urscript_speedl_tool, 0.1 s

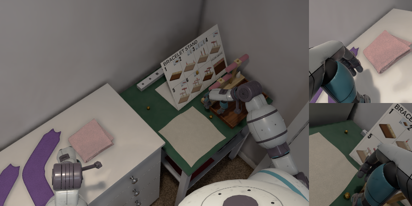R 302 1262 803, -2 100 2, -83 -3 56, 41, tips 21 27 153, 30 89 155, 5 89 155. L -308 1099 419, 0 100 0, 52 0 -86, 60, tips 21 -18 153, 30 -98 154, 6 -98 154. Base. Camera 1364, 0 83 55, 100 0 0

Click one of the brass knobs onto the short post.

speedl(in_tool([0.004, -0.003, 0.064, 0.00, 0.00, 0.00]), a=5) # right
rq_move(165) # right
set_thumb([0.000, 0.000, 0.000]) # right
set_index([0.000, 0.000, 0.000]) # right
set_middle([0.000, 0.000, 0.000]) # right
speedl(in_tool([0.000, 0.000, 0.000, 0.00, 0.00, 0.00]), a=5) # left
rq_move(126) # left
set_thumb([0.000, 0.000, 0.000]) # left
set_index([0.000, 0.000, 0.000]) # left
set_middle([0.000, 0.000, 0.000]) # left
set_base([0.000, 0.000, 0.00])
